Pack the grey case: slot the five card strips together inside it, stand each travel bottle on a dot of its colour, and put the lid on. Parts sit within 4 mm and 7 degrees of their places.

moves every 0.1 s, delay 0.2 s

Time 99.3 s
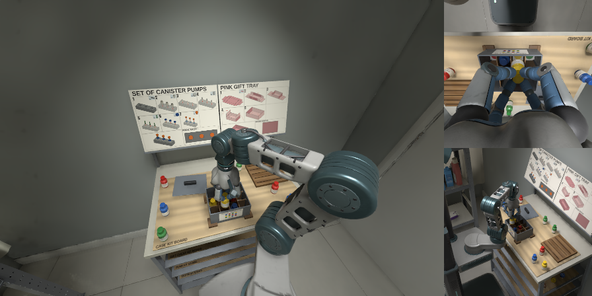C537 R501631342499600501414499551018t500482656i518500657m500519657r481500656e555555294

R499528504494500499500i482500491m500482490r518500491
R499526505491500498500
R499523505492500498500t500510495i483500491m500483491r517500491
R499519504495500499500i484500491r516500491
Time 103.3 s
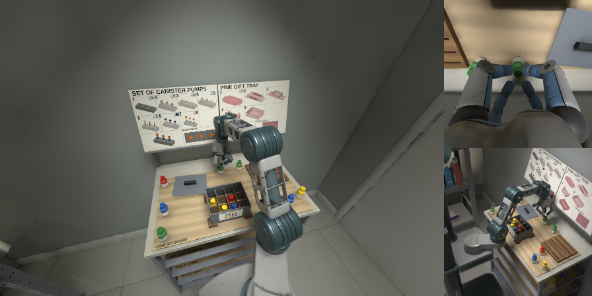C537 R497644410497599511414492551030t500475657i525500657m500525657r476500657e526563338

hold
hold
R499507503502500501500
R499514506503500501500
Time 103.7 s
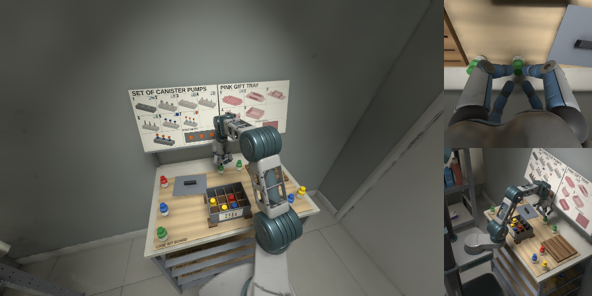C537 R496644410497599511414492551030t500475657i525500657m500525657r476500657e526563338

R499519507503500501500
R498520506
R498516503
R499511501
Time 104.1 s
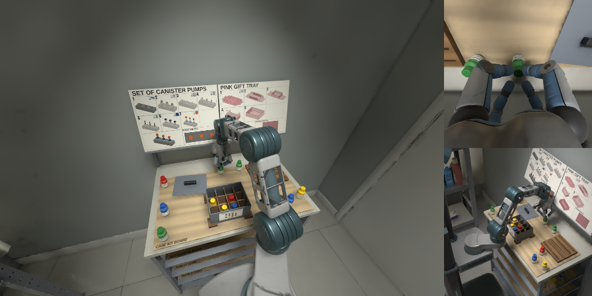C537 R496650413496599515414489550030t500475657i525500657m500525657r476500657e526565340

R500505501
hold
hold
hold
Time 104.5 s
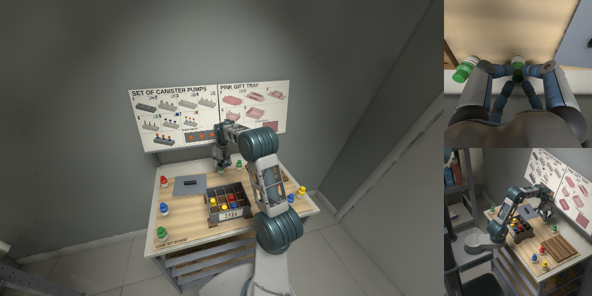C537 R496654413496599515414489550030t500475657i525500657m500525657r476500657e525566341

Rt500504500i495500500m500496500r504500500
hold
Rm500496500
Rt500499500i499500499m500499500r501500500
Rt500508496i486500493m500486493r514500493
Rt500513493i479500488m500480489r520500489
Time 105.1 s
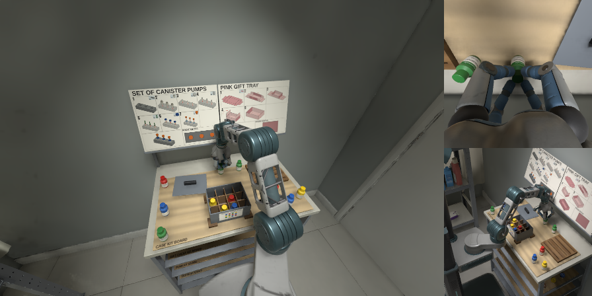C537 R496654414496599515414489550023t500479657i521500658m500521657r479500657e525566341

Rt500513494r520500490
Rt500514493i476500486m500478487r523500487
R500494498t500517491i472500483m500474484r527500483
R501483495t500519490i469500480m500471482r530500481
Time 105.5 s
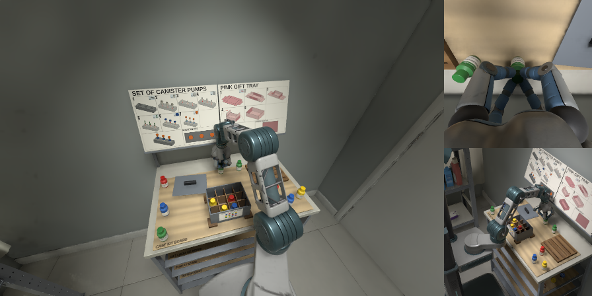C537 R496654414496599515414489550018t500481655i518500656m500518655r481500656e525566341

R502469490t500519489m500471481r530500480
R503456485t500520489i468500479r531500480
R504452477t500522487i465500475m500467477r535500476
R504457467t500525484i461500470m500463472r538500471
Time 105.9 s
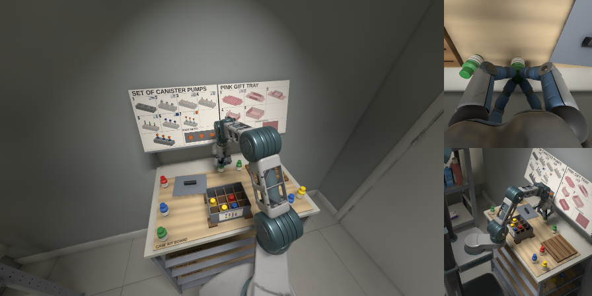C537 R496645411496599515414489550017t500481655i518500656m500517655r482500656e528562335

R504470456t500526483i460500468m500462470r540500469
R502485447r539500469
R501495443
R501500442e525492460
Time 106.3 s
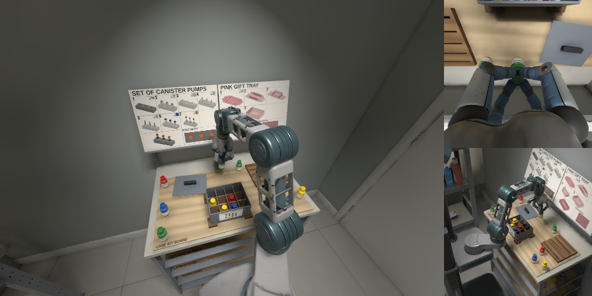C537 R498629395496599516414488550016t500482655i518500656m500517655r482500656e534555319

R502501442e528496463
R502502442
R501502448
R500501456
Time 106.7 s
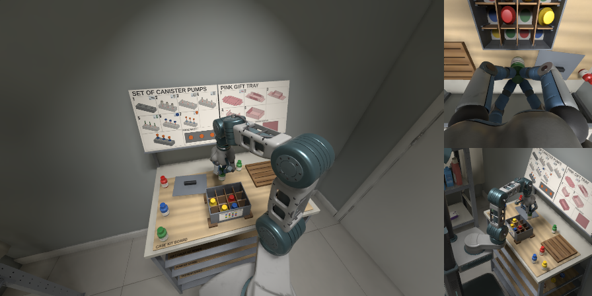C537 R498629371496599516414488550016t500482655i518500656m500517655r482500655e545553303

R501501467
R501501478
R500501489
R500500496
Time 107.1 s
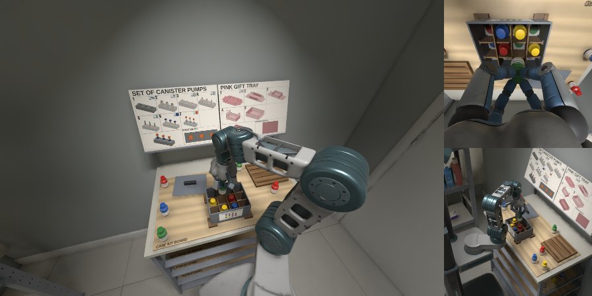C537 R499629355496599516414488550016t500482655i518500656m500517655r482500655e554554296

hold
hold
hold
R500506500497500500500
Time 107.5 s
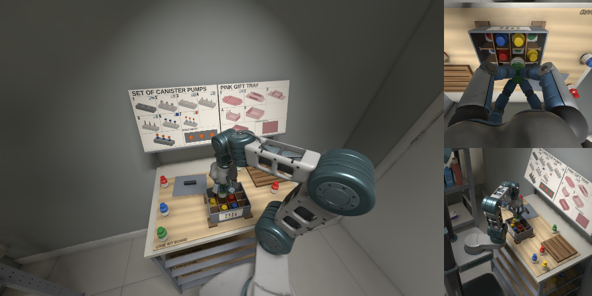C537 R499630353496599515414489550016t500482655i518500656m500517655r482500655e554554295

R500513500495500500500
R500521501
R499528500
R500530499
